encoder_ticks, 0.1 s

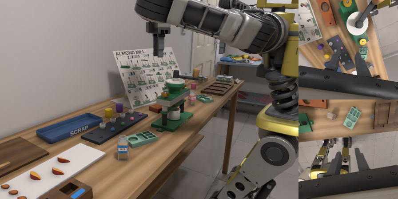R joints 113 48 -85 133 -64 95 73, 281 -146 1091, 0 0 -100, 24 -97 0, 34. L joints 115 57 -94 114 -71 100 -63, 379 230 1101, 0 0 -100, -86 52 0, 36. Torso joints 426. Base. Camera -141 909 1193, 61 -73 -31, -77 -64 0
3332,2596,1080,3560,1321,3132,2878,34,3352,2693,983,3342,1244,3187,1333,36,426,0,0,2048

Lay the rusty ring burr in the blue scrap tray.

3332,2595,1080,3559,1321,3132,2878,34,3352,2694,983,3343,1243,3187,1333,36,426,0,0,1980
